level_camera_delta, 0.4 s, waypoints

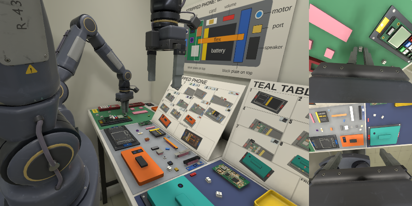R 23 53 413, 0 100 0, 50 0 -87, 110. L -177 324 937, 0 100 0, -55 0 -83, 17. Base. Camera 348, 1 28 96, 100 -3 0

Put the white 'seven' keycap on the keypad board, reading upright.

R500500500500500500500 L500505499500500500490 B500500500
